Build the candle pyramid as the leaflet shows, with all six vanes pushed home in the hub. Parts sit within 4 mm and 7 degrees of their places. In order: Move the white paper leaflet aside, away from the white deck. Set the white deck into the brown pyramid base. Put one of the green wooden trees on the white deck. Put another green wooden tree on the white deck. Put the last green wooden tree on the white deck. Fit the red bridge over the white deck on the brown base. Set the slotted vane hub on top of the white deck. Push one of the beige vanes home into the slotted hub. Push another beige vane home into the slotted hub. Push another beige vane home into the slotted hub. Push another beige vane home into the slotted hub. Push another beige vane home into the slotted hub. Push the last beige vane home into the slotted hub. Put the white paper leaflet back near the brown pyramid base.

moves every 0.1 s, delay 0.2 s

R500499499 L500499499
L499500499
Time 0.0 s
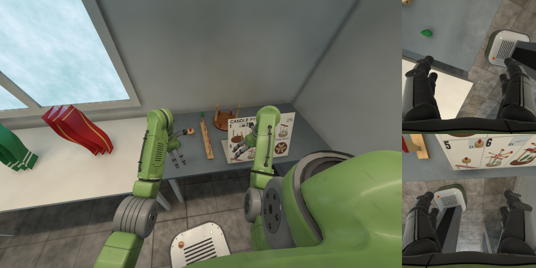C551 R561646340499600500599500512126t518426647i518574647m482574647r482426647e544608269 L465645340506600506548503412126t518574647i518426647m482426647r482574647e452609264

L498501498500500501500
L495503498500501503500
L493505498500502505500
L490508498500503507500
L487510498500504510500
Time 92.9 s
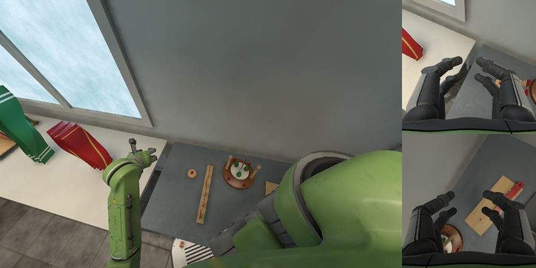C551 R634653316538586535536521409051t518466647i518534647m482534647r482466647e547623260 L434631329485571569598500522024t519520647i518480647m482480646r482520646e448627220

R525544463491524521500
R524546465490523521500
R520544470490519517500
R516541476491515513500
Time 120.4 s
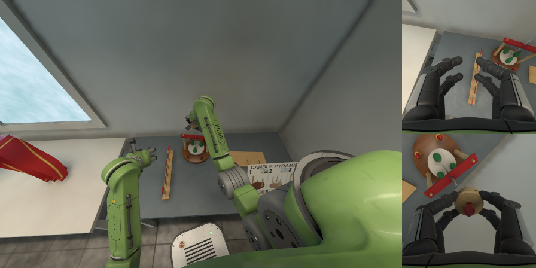C551 R490638384481587546425457550034t518474645i518525645m482525645r482476645e527618292 L434630329484571569598500522024t519520647i518480647m482480647r482520646e448627221

R502501498491520508500i501462481m501461481r501538480
R501502499488527510500i501462481m501461481r501538480
R500503499487530510500i501462481m501461481r501538480
R499503499487531509500i501462481m501461481r501538480
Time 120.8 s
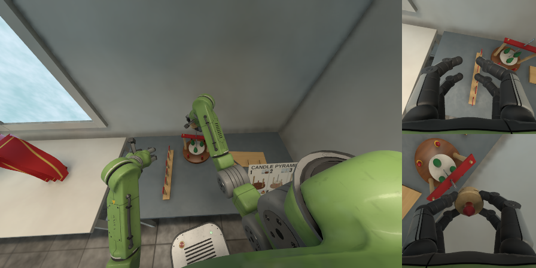C551 R490638384483589542439457567034t518474645i518525645m482525645r482476645e526615294 L434630329485571569598500522024t519520647i518480647m482480647r482520646e448627220

R499502499488532509500i501463481m501461481r501538480
R499502499488532508500i501463481m501461481r501538480
R500502499488532507500i501462481m501461481r501538480
R501502499489533506500i501462481m501461481r501538480
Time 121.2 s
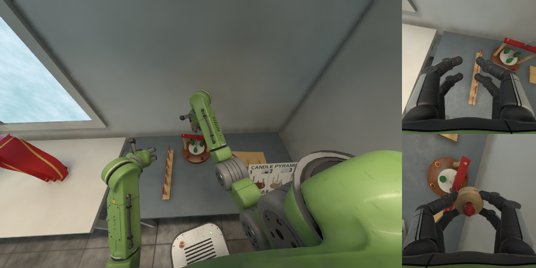C551 R490640383487594533476465591034t518474645i518525645m482525645r482476645e525610297 L434630329485571569598500522024t519520647i518480647m482480647r482520646e448627220

R501502499489533505500i501462481m501461481r501538480
R500503499490534504500i501462481m501461481r501538480
R499503499490534503500i501462481m501461481r501538480
R499505499490534502500i501462481m501461481r501538480e494487513
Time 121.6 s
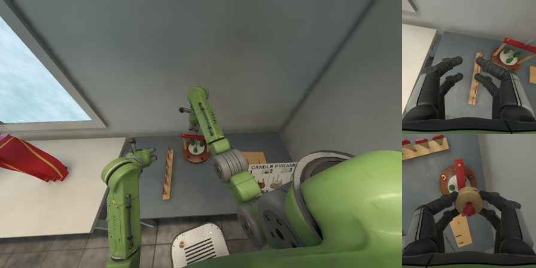C551 R490641383492598520529483594034t518474645i518525645m482525645r482476645e523601303 L434630329485571569598500522024t519520647i518480647m482480647r482520646e448627220

R500505499491534502500i501462481m501461481r501538480
R500506499492534501500i501462481m501461481r501538480
R500507499492533499500i501462481m501461481r501538480
R500508498493527499500i501462481m501461481r501538480
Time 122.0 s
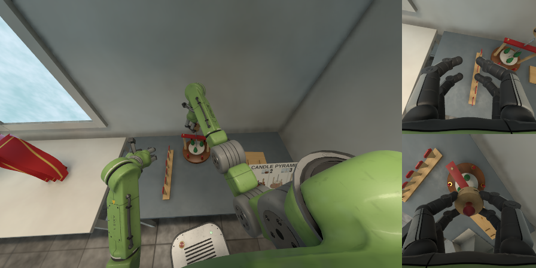C551 R490643383496599510567495574034t518474645i518525645m482525645r482476645e521597307 L434630329485571569598500522024t519520647i518480647m482480647r482520646e448627220

R500508498495520499500i501462481m501461481r501538480
R501506499498512499500i501462481m501461481r501538480
R501504499i501462481m501461481r501538480
R500501499500501500500i501462481m501461481r501538480
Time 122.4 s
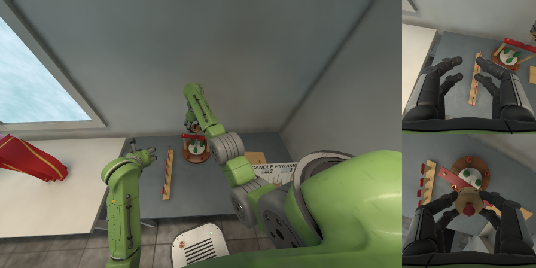C551 R490647382500600501590500543034t518474645i518525645m482525645r482476645e519591311 L434630329485571569598500522024t519520647i518480647m482480647r482520646e448627220

Ri501462481m501461481r501538480
R500499499i501462481m501461481r501538480
Ri501462481m501461481r501538480
Ri501462481m501461481r501538480
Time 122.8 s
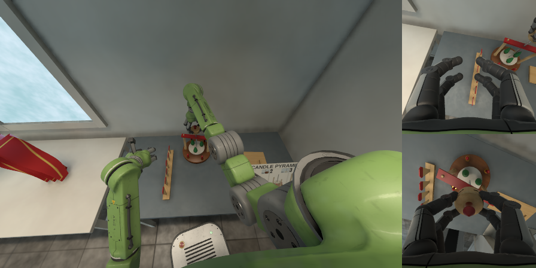C551 R490648382500600500592500539034t518474645i518525645m482525645r482476645e519591311 L434630328485571569598500522024t519520647i518480647m482480647r482520646e448627220

Ri501462481m501461481r501538480
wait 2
R502500499500501500500
R503502499499501499500
R503503499499501499500
R502504499
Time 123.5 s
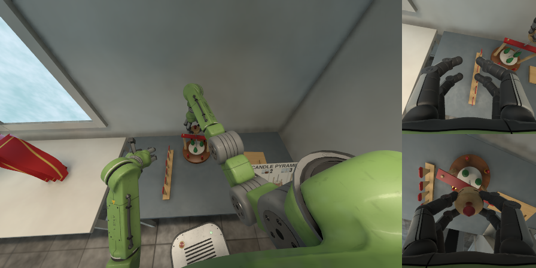C551 R490649382500600500592500538034t518474645i518525645m482525645r482476645e519591311 L434630329485571569598500522024t519520647i518480647m482480647r482520646e448627220

R501505499
R501505499
R501504499
R501505498
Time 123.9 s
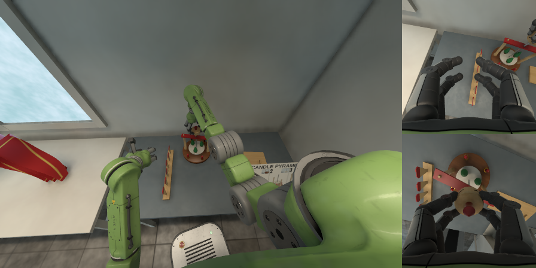C551 R491651382501600499593499538034t518474645i518525645m482525645r482476645e519592312 L434630329485571569598500522024t519520647i518480647m482480647r482520646e448627220

R500505498
R500505499
R500504499
R500504499
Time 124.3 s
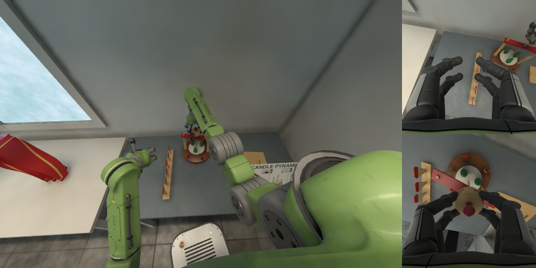C551 R491653382501600499593499538034t518474645i518525645m482525645r482476645e519593312 L434630329485571569598500522024t519520647i518480647m482480647r482520646e448627220

R500504499
hold
R501499498
hold
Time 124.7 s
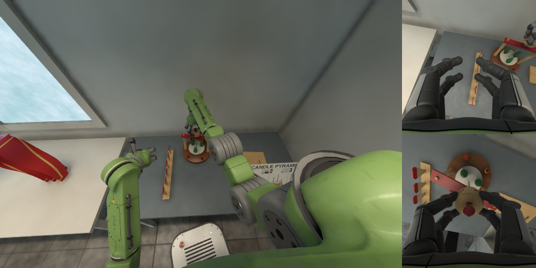C551 R490655383501600499593499538034t518474645i518525645m482525645r482476645e519594312 L434630329485571569598500522024t519520647i518480647m482480647r482520646e448627220

hold
hold
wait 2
R501499499 L503509491499501500500
L507520482497502500500
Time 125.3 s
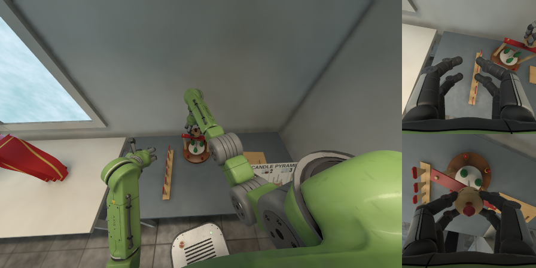C551 R491655382501600499593499538034t518474645i518525645m482525645r482476645e519594311 L434630329485571569598500522024t519520647i518480647m482480647r482520646e448627220

L511532473496504500500
L513539467495505499500
L513544464494505499500
L514546465494505499500
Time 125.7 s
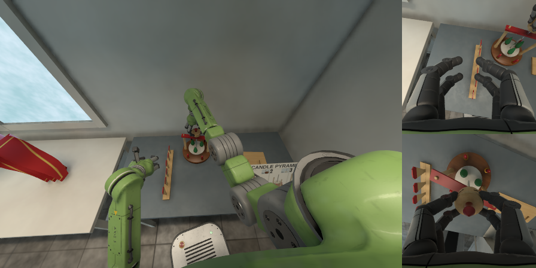C551 R491655382501600499593499538034t518474645i518525645m482525645r482476645e519594311 L438640321487574566598500518024t519520647i518480647m482480647r482520646e449627212

Ri501462481m501461481r501538480 L514549467495505499500
Ri501462481m501461481r501538480 L513550470495505499500
Ri501462481m501461481r501538480 L511548475496505499500
Ri501462481m501461481r501538480 L509544482497504499500
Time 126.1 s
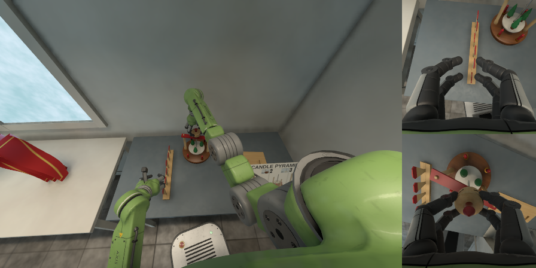C551 R491655383501600499593499538034t518474645i518525645m482525645r482476645e519594312 L444663305494580560599500510024t519520647i518480647m482480647r482520646e448626192

Ri501462481m501461481r501538480 L506535490
Ri501462481m501461481r501538480 L503523497499501500500
Ri501462481m501461481r501538480 L501512500
Ri501462481m501461482r501538480 L501506501
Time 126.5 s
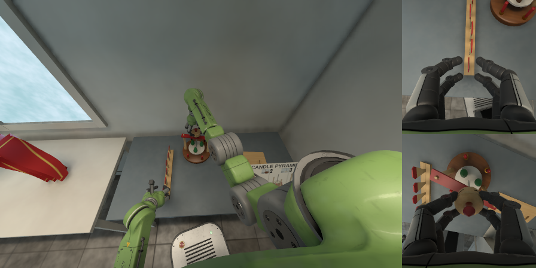C551 R491655383501600499593499538034t518474645i518525645m482525645r482476645e519594312 L446677301496581558600500507024t519520647i518480647m482480647r482520646e447626187

hold
hold
Le502513502
Le502513502
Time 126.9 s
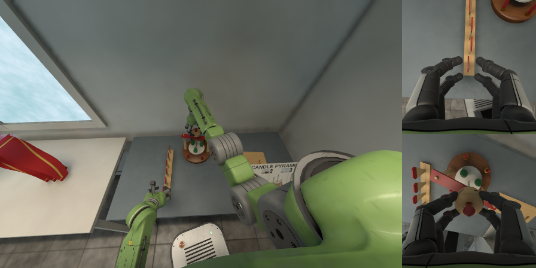C551 R491655383501600499593499538034t518475645i518525645m482525645r482476645e519594312 L447679301496582558600500506024t519520647i518480647m482480647r482520646e447626188

Le502511502
Le502509501
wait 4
L501499499
hold
L501499499
hold
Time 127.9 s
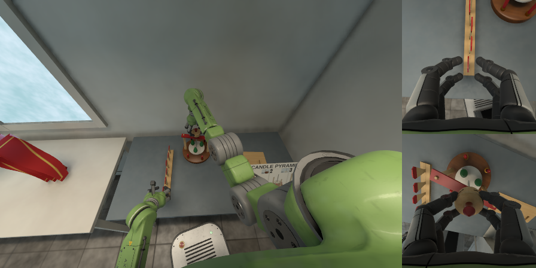C551 R491655383501600499593499538034t518475645i518525645m482525645r482476645e519594312 L447679301496582558600500506024t519520647i518480647m482480647r482520646e447627188

hold
Rt500526490i501462481m501462482r501538480 L500508502t500498500i500501500m500501500r500499500
L501517506499500500500t500496498i500506498m500506498r500495498
L501522507t500498500i500503500m500502500r500498500
L500521507t500498500i500502500m500502500
L500517505t500496499i500505498m500505499r500495499
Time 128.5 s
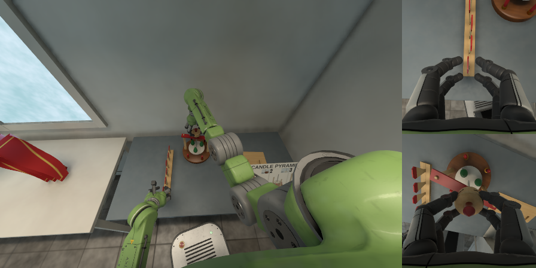C551 R491655383501600499593499538034t519475645i518525645m482525645r482476645e519594312 L447683302496582557600500506021t519518646i518481647m482482646r482519646e447628189

Ri501463481m501462482r501538480 L500512504t499500500i500501500m500500501r500501500
Ri501463481m501462482r501538480 L501507502t500497499i500506499m500505499r500495499
Ri501463481m501462482r501538480 L500505500t500501501i500498501m500498501r500501501
Ri501463481m501462482r501538480 Lt500498500i500502500m500504499r500497500
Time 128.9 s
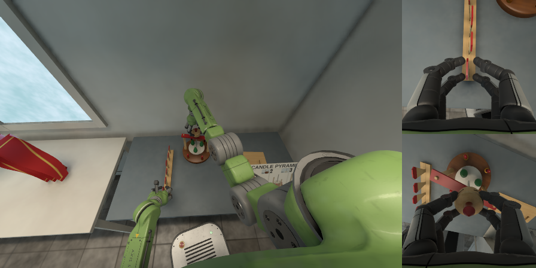C551 R491655382501600499593499538034t519475645i518525645m482525645r482476645e519594312 L447690305496582557600500506013t518515646i518486645m482486646r482515645e447631192

Ri501463481m501462482r501538480 Lt500501501i500497501m500498501r500502501
Ri501463481m501462482r501538480
Ri501463481m501462482r501538480
Ri501463481m501462482r501538480 Lt500501500
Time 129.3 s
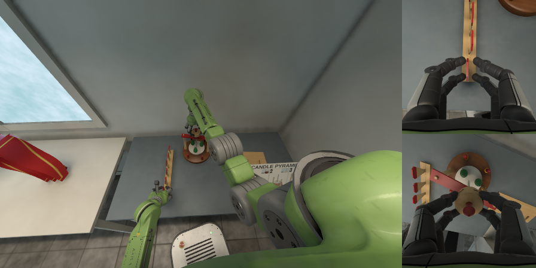C551 R491655383501600499593499538034t519475645i518525645m482525645r482476645e519594312 L447692305496582557600500506014t518515646i518485646m482486646r482515646e447631193

Ri501463481m501462482r501538480
Ri501463481m501462482r501538480
Ri501463481m501462482r501538480
Ri501463481m501462482r501538480 Lt500498500i500502500m500502500r500498500
Ri501463481m501462482r501538480 L501499499501501500500t500497499i500505498m500506498r500495498
Ri501463481m501462482r501538480 Lt500498500i500502500m500503500r500498500
Ri501463481m502462482r501538480 Lt500496500i500504500m500505500r500496500
Ri502463481m502462482r502538480 Lr500498501
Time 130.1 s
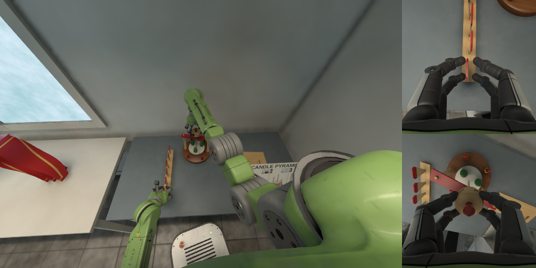C551 R491655382501600499593499538034t519475645i518525645m482525645r482476645e519594312 L447691305497582557600500505011t518514646i518487646m482488646r482513646e447631193

Ri502463481m502462482r502538480 Lt500496500i500504500m500505500r500496500
Ri502463481m502462482r502538480 Lt500496500i500504500m500505500r500496500
Ri502463481m502462482r502538480 Lt500496500i500504500m500505500r500496500
Ri502463481m502462482r502538480 Lt500496500i500504500r500496500
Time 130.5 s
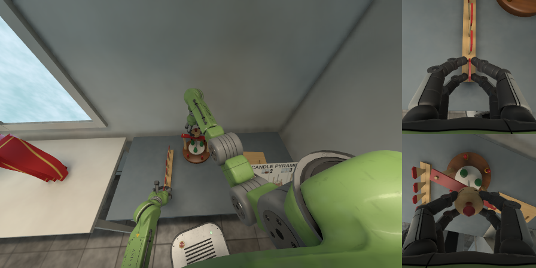C551 R491655383501600499593499538034t519475645i518525645m482525645r482476645e519594312 L447691305497582557600500505004t518510646i518490646m482492647r482511646e447631193

Ri502463481m502462482r502538480 Lt500499500i500501500m500502499r500499500
Ri502463481m502462482r502538480 Lt500495497i500509496m500510495r500491496
Ri502463481m502462482r502538480 Lt500489494i500517491m500518490r500483491
Ri502463481m502462482r502538480 Lt500486493i500521489m500522488r500479489
Ri502463481m502462482r502538480
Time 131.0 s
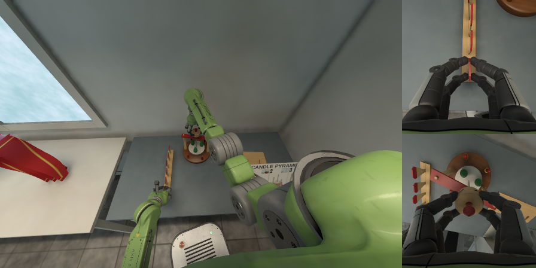C551 R491655383501600499593499538034t519475645i518525645m482525645r482476645e519594312 L447691305497582557600500505000t518508646i518492646m482494647r482509647e447631193

Ri502463481m502462482r502538480 Li500519490m500520489
Ri502463481m502462482r502538480
Ri502463481m502462482r502538480
Ri502463481m502462482r502538480 L500498499
Ri502463481m502462482r502538480 L501489499
Ri502463481m502462482r502538480 L502479501500499499500
Ri502463481m502462482r502538480 L506471507501497494500
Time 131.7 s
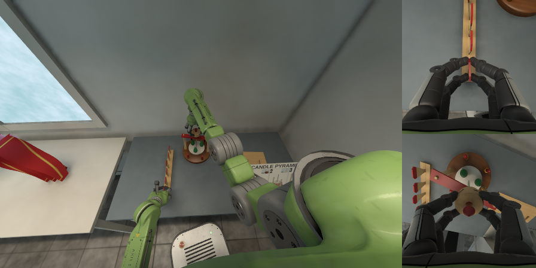C551 R491655382501600499593499538034t519475645i518525645m482525645r482476645e519594312 L447691305497582557600500505000t518507646i518493646m482495646r482508646e447631193

Ri502463481m502462482r502538480 L512468516502494488500
Ri502463481m502462482r502538480 L520469528503489479500
Ri502463481m502462482r502538480 L526472537503486472500
Ri502463481m502462482r502538480 L526476542502484468500
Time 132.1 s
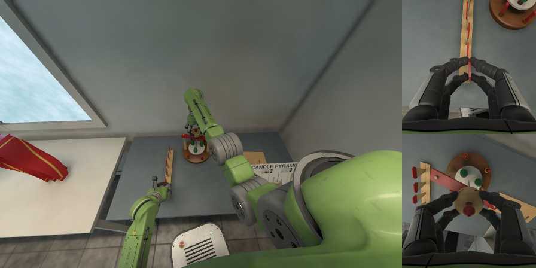C551 R491655383501600499593499538034t519475645i518525645m482525645r482476645e519594312 L449681309501581559599491510000t518507646i518493646m482495646r482508646e447630195

Ri502463481m502462482r502538480 L523479543501484467500
Ri502463481m502462482r502538480 L517480544501485466500
Ri502463481m502462482r502538480 L510480545500485466500
Ri502463481m502462482r502538480 L502480546500485466500
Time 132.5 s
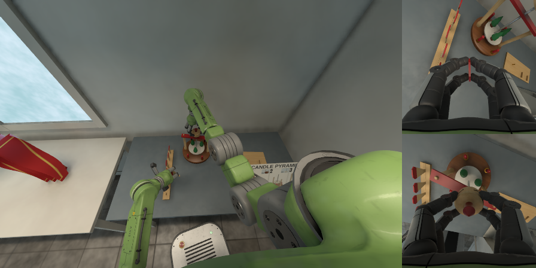C551 R491655382501600499593499538034t519475645i518525645m482525645r482476645e519594312 L460670326521574563582451530000t518507646i518493646m482495646r482508646e448633209

Ri502463481m502462482r502538480 L495480546500486466500
Ri502463481m502462482r502538480 L488481548499487466500
Ri502463481m502462482r502538480 L485482549498488466500
Ri502463481m502462482r502538480 L491484548498490469500
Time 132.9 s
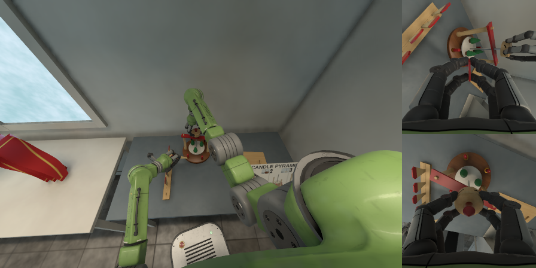C551 R491655382501600499593499538034t519475645i518525645m482525645r482476645e519594311 L463662345541559570542420543000t518507646i518493646m482495646r482508646e448634225

Ri502463481m502462482r502538480 L500487543498492473500
Ri502463481m502462482r502538480 L510493531499495483500
Ri502463481m502462482r502538480 L515498517500497492500
Ri502463481m502462482r502538480 L513501507
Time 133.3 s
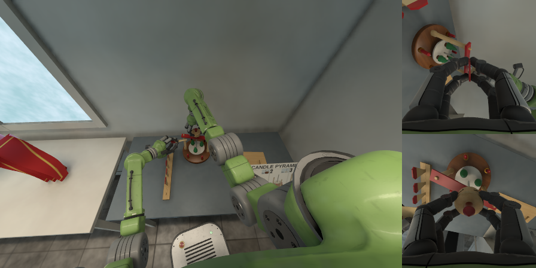C551 R491655382501600499593499538034t519475645i518525645m482525645r482476645e519594311 L460654365553540575497413549000t518507646i518493646m482495646r482508646e444633243

Ri502463481m502462482r502538480 L508500502
Ri502463481m502462482r502538480
Ri502463481m502462482r502538480
Ri502463481m502462482r502538480 L500500499
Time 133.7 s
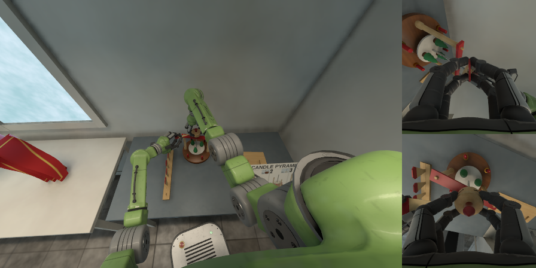C551 R491655382501600499593499538034t519475645i518525645m482525645r482476645e519594311 L464654371554536576489414549000t518507646i518493646m482495646r482508646e444632247

Ri502463481m502462482r502538480
Ri502463481m503462482r502538480
Rt499526490i502463481m503462482r502538480
Ri502463481m503462482r502538480
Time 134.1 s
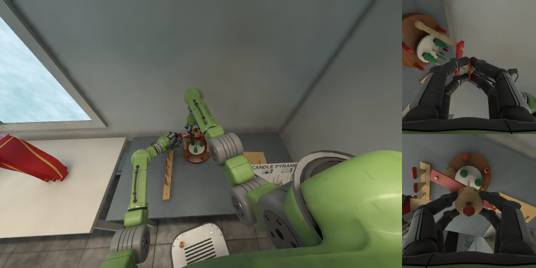C551 R491655382501600499593499538034t519475645i518525645m482525645r482476645e519594311 L465654371554536576489414549000t518507646i518493646m482495646r482508646e444632247

Ri503463481m503462482r503538480
Ri503463481m503462482r503538480 L501500499
Ri503463481m503462482r503538480 L501502500
Ri503463481m503462482r503538480 L501503500
Ri503463481m503462482r503538480 L503503501
Ri503463481m503462482r503538480 L505501501
Ri503463481m503462482r503538480 L505500501
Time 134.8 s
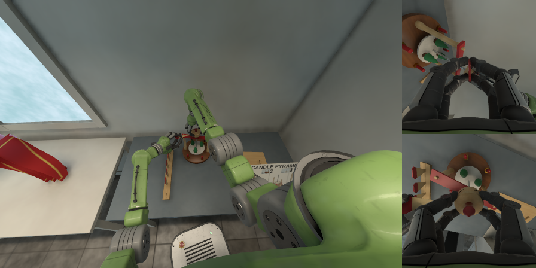C551 R491655382501600499593499538034t519475645i518525645m482525645r482476645e519594311 L465655371554537576489413549000t518507646i518493646m482495646r482508646e444633247

Ri503463481m503462482r503538480 L504499500
Ri503463481m503462482r503538480 L504500500
Ri503463481m503462482r503538480 L503499500
Ri503462481m503462482r503538480 L504500501
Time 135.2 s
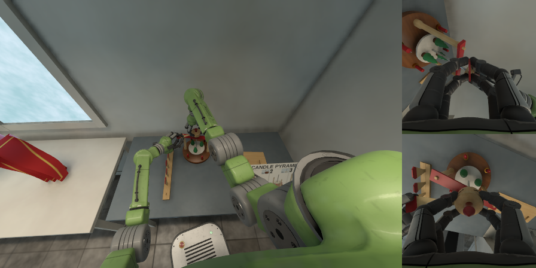C551 R491655382501600499593499538034t519475645i518525645m482525645r482476645e519594311 L467656372554537576489414549000t518507646i518493646m482495646r482508646e445632247

Ri503462481m503462482r503538480 L505500501
Ri503462481m503462482r503538480 L507500501
R500499499i503462481m503462482r503538480 L500499499t500487493m500519490
R500499498t499525491i503462481m503462483r503537481
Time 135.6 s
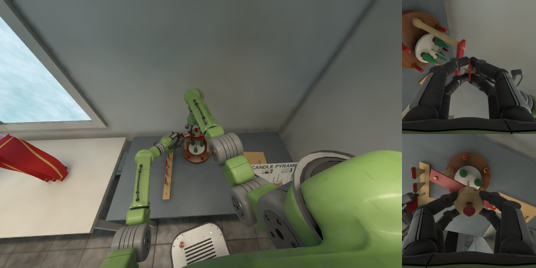C551 R491655382502600499593499538034t519475645i518525645m482525645r482476645e520594311 L468656372553536576489413549000t518507646i518493646m482495646r482508646e445632248

R500499498500500500500i503463481m503462482r503538480
Ri503463481m503462482r503538480 L501499499
Ri503463481m503462482r503538480
Ri503463481m503462482r503538480
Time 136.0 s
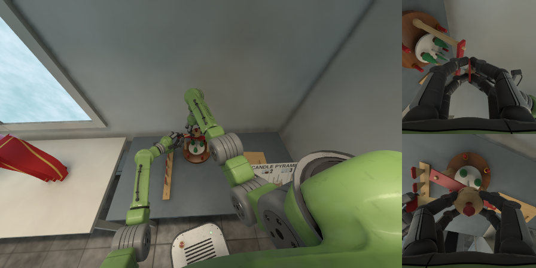C551 R491655382502600499593499538034t518474645i518525645m482525645r482476645e519594311 L467656372554536576489413549000t518507646i518493646m482495646r482508646e445632248

Rt499525491i503464482m503463483r503537481 L499499498
Ri503464483m503464484r503536482 L496498497
Rt499524491i503464483m503464484r503536482 L493498496
R501499499i503465483m503464484r503536482 L494499497
Ri503465483m503464484r503536482 L497499498
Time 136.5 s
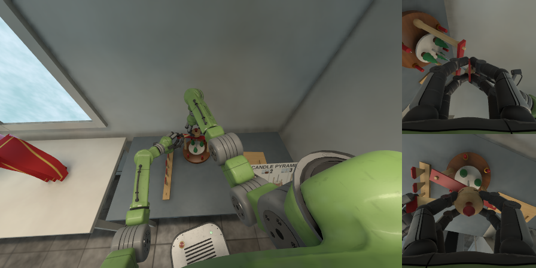C551 R491655382502600499593499538034t518474645i518525645m482525645r482476645e519594311 L467656372554537576489413549000t518507646i518493646m482495646r482508646e445632247

Ri503465483m503464484r503536482
Ri503464483m503464484r503536482
Ri503464483m503464484r503536482
Ri503464483m503464484r503536482
